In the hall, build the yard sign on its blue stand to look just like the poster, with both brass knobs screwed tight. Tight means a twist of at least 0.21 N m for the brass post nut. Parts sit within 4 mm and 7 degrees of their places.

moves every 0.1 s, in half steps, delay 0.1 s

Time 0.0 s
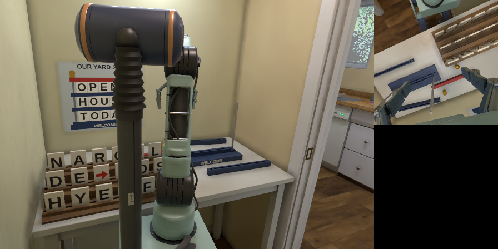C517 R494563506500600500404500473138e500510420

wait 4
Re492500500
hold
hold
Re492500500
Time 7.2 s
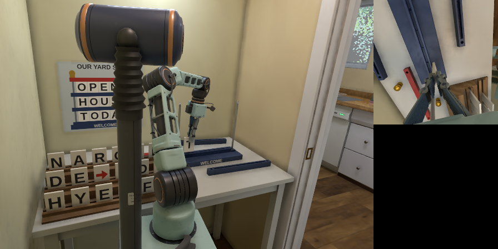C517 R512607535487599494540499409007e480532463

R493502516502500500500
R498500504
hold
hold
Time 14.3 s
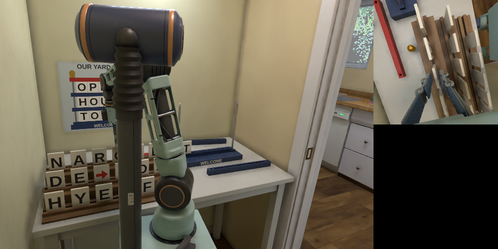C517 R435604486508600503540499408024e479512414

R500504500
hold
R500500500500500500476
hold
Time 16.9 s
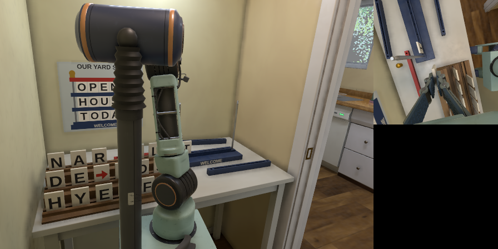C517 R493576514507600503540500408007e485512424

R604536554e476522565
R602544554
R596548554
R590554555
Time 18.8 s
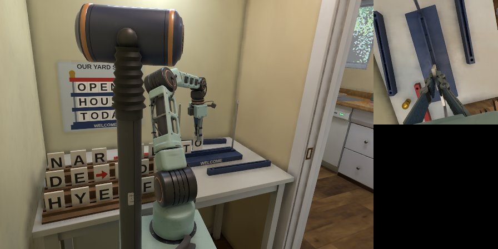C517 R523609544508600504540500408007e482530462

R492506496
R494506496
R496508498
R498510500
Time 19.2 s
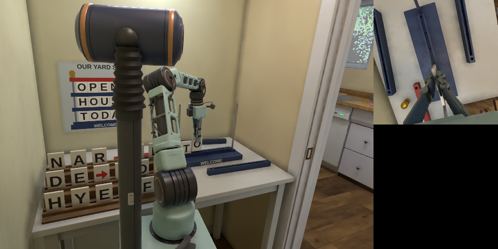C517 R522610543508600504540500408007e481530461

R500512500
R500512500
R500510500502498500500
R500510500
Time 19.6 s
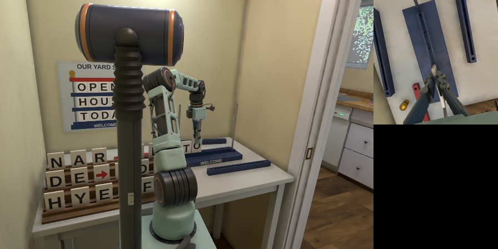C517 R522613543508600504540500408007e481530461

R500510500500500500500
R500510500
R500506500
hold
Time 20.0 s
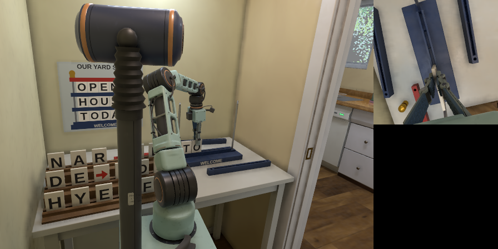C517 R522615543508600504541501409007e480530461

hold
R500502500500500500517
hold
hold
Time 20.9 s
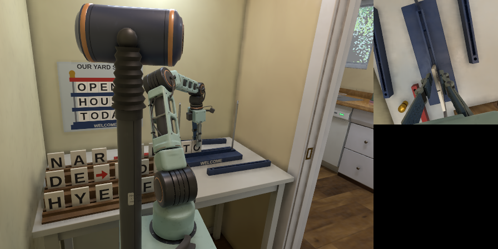C517 R522615543508600504540501409024e480531461

Re465524515
Re461530518
Re459534520
Re461538522
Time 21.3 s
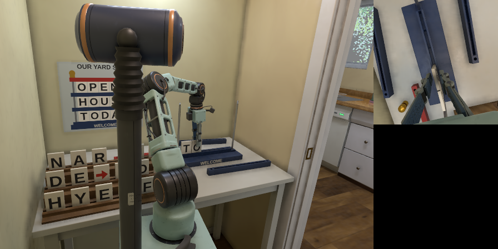C517 R522615543508600504541501409024e474535464

Re463542523
Re465546523
R500500500e467550525
R500488500e481532517
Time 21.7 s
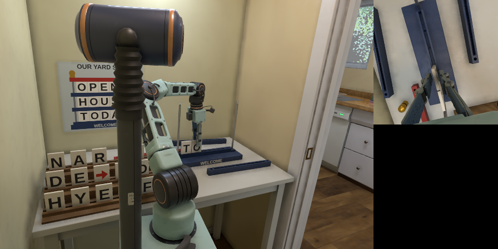C517 R522615543508600505541501409024e465544469

R500466500
R500436498
R500404498e526470489
R495392482e519466479
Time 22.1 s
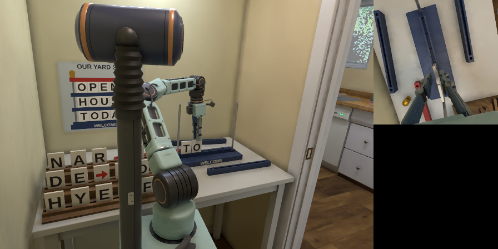C517 R522601543508600505541501409024e466544469

R482402453e498456456
R467426423e479438421
R458462400
R450488388
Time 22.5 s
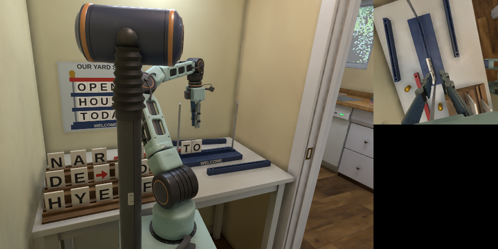C517 R517586531508600505541502409024e464536459

R438502386e438472386
R428508395e432492393
R416512407e430508403
R405514418496502498500e432522409
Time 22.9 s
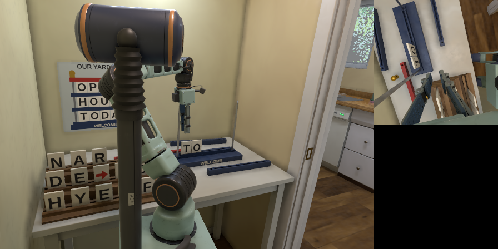C517 R503586507508600506541502409024e451528433

R395516428e435534414
R391518436e439540420
R390518438e445544420
R388518438e453546420
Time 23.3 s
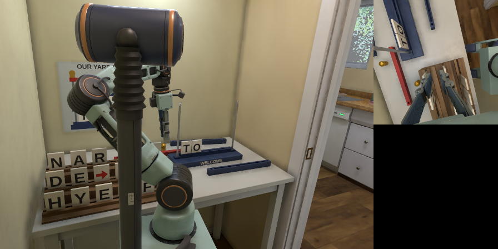C517 R481589492509599505540501408024e437535413

R388518438e461548421
R388520438e473544419
R388520438e495526412
R388518438e505518416
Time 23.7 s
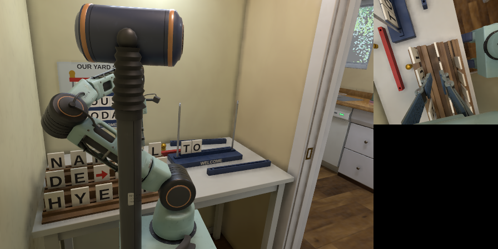C517 R457593478509599505540501408024e428545395

R390518440e513510423
R388518440498500500500e515510431
R388518440e520504441
R392518442
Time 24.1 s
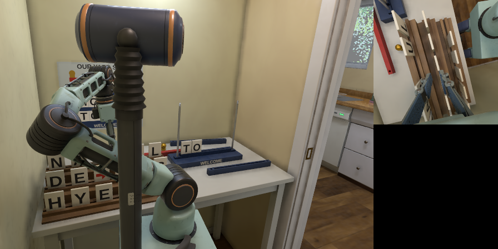C517 R429597462510599504540500408024e432549374

R396516444500500502500e491536464
R400516448e473558477
R406516456e477548487
R410516459e488530492
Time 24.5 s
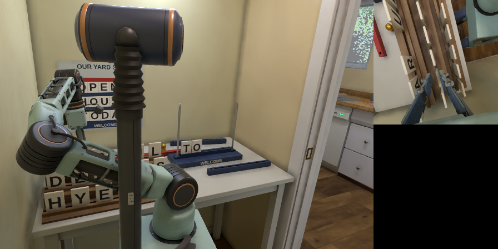C517 R410600452510599505540500408024e429556369

R410516461e490520498
R419514467e494510502
R441510476e502492504
R461506485e506484504
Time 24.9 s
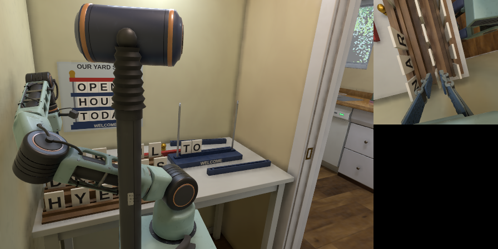C517 R392603444510599505540500408024e427561368

R482504495e506488502
hold
hold
hold
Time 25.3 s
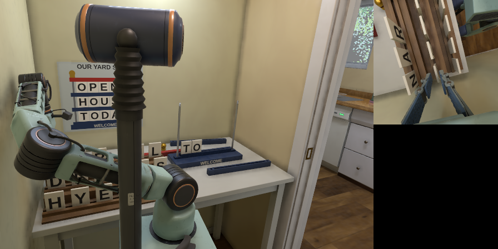C517 R389603442510599504540500408024e428559368

hold
R500514500e490520496
R500530498e482542493
R500538498e480552491
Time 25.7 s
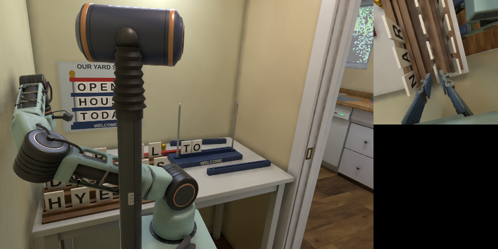C517 R389605442509599504540500408024e427561368

R502538498e480554495
R500534498e484546497
R500528500e490534496
R500514500e494518500
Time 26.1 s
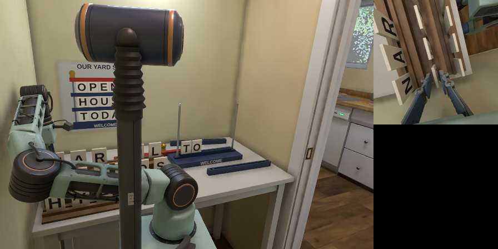C517 R389613442509599504540500408024e423572366

hold
R500500500
R502500500500500500476
hold
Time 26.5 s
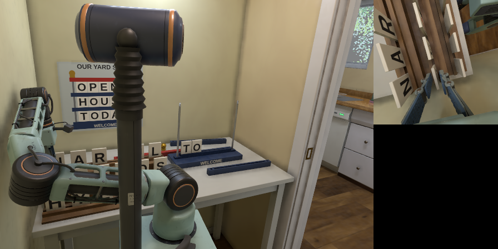C517 R389614442509599504540500408024e423574366

R500500500
hold
hold
hold
R501480514e503472514
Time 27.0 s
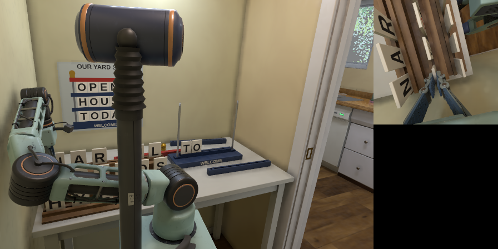C517 R389614442509599504540500408007e423574366

R505458530e509440526
R524438549e523406535
R544432562e543384538
R574446563e545400532
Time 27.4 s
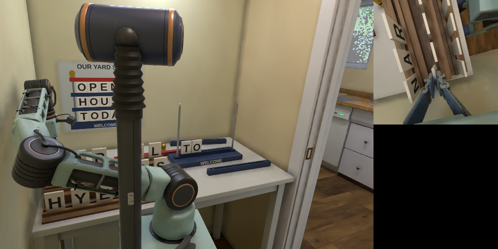C517 R393604450510599504540499408007e428555374

R596470556e531442517
R608486550e520466509
R614494548e516472511
R616496548e515472517
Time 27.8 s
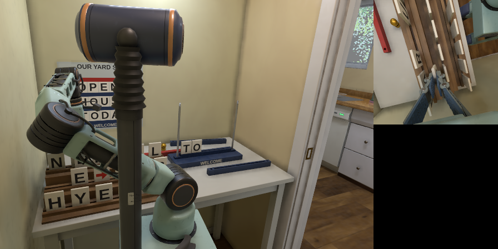C517 R410598461508600504540500408007e433546377

R614496548e515474523
R616496548e515472531
R614496546e515470535
R614496546e516470541
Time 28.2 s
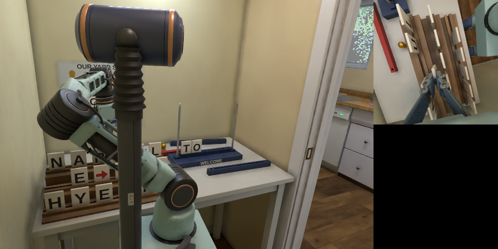C517 R439597473508600504540500408007e438537384

R614498548e518468549
R614496548e522468553
R616496548e526468559
R614496548e532468561
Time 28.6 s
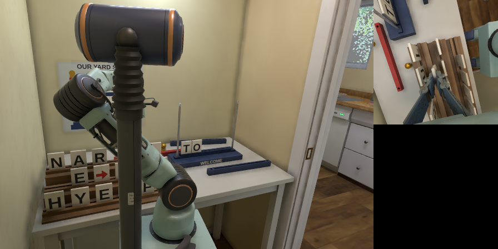C517 R464597484508600504540500408007e443530396

R614496548e538466565
R614496548500500498500e543468566
R612496548e549470568
R614496548e557472568
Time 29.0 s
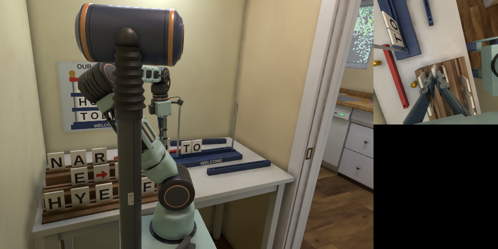C517 R489596495509600503540500408007e454522412

R614496548e561476566
R616496550502500498500e563484568
R616496550e561492572
R614496550e555500576
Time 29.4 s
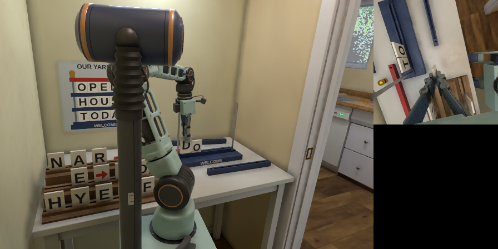C517 R514596505509600503540499408007e468518428

R616496550e549510582
R614498550e545520586
R614498550e549528588
R614498550e559534588
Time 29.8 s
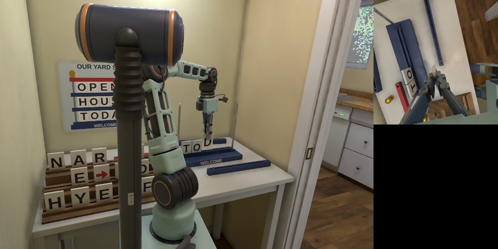C517 R536595515509600503540500408007e476520443

R616498550e569540583
R614498550e577544579
R612500550e587550573
R598506560e591558567
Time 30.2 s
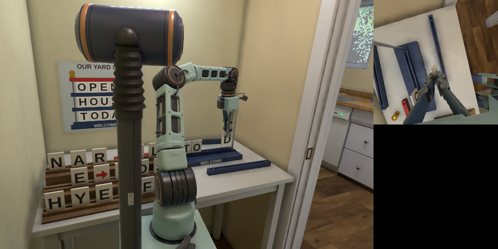C517 R561594526509600503540499408007e491529462

R569516567
R498530560
R426538547
R386538542e418498501
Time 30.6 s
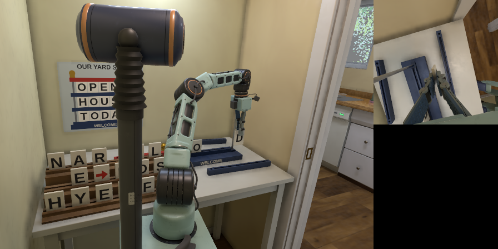C517 R574597539509600503540500408007e506540474

R383538536e420502499
R391538532e432506499
R403532528
R427524523
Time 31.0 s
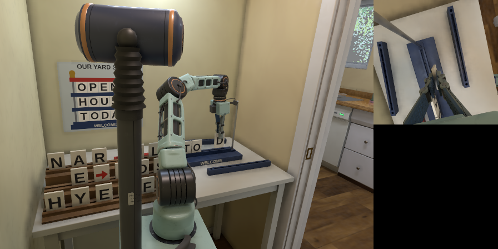C517 R549606547510599504540500408007e489540473

R452516514
R476508507
hold
hold
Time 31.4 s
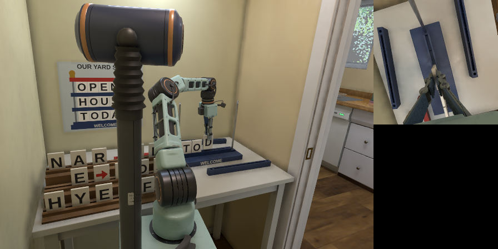C517 R537609550510599504540500408007e483541473

hold
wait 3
R498502500
R496504498502500500500
R494506496
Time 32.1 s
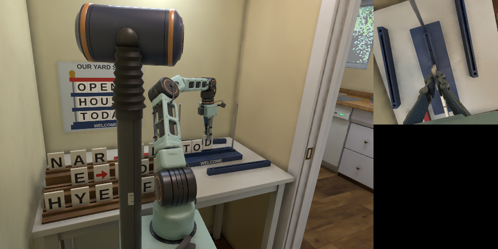C517 R537610550509599505540501408007e483541472

R494506496502498500500
R496510498
R500510500
R500510500
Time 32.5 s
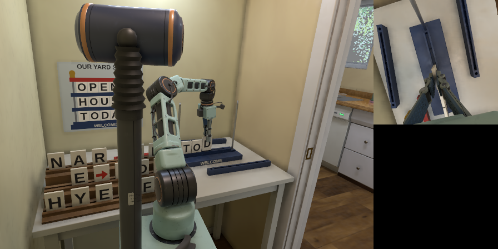C517 R536612549509599506541501409007e482540472

R500510500
R500510500
R500512500
R500510500
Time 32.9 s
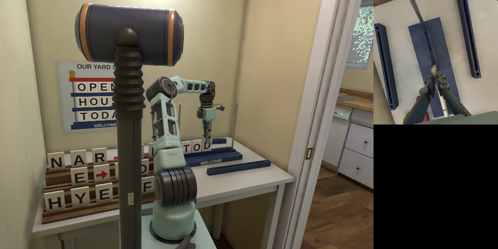C517 R536614549509599506541501409007e481540472

R500508500
hold
hold
R500500500
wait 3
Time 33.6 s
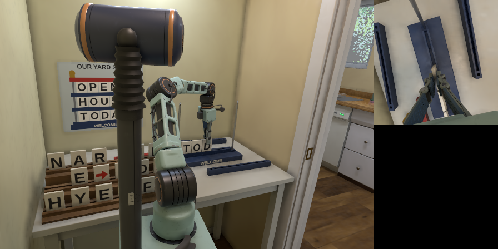C517 R536615549509599506541501409007e481541472

R500500500500500500517
hold
hold
hold
